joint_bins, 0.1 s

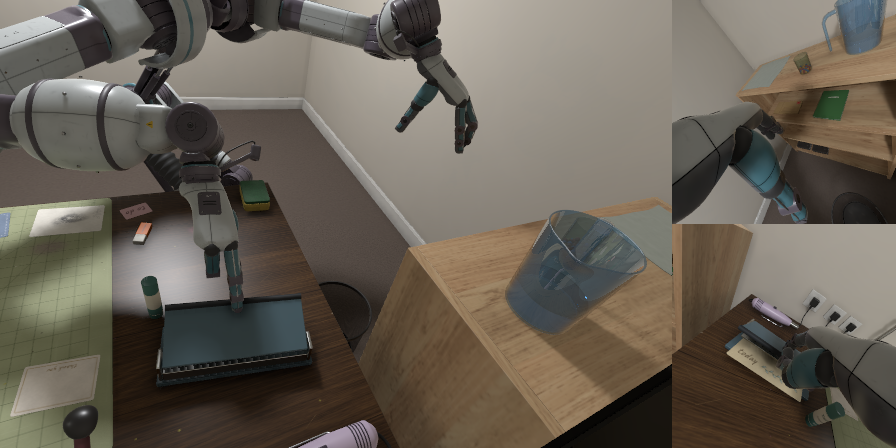R joints -11 76 45 127 40 -84 78, 561 -608 84, 6 -7 -100, 63 -77 9, 0, tips 44 96 117, 40 136 150, 8 50 80. L joints 124 10 -71 88 51 -97 68, 821 -158 269, 0 0 -100, -100 0 0, 119, tips 22 14 152, 30 -130 154, 6 -130 154. Torso joints 286. Camera 828 -983 606, -16 76 -63, 92 35 18

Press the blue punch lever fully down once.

127 128 125 128 126 130 130 0 128 128 128 128 128 128 128 128 128 128 128 128 128 128 128 128 255 128 128 128 128 128 128 128 128 128 128
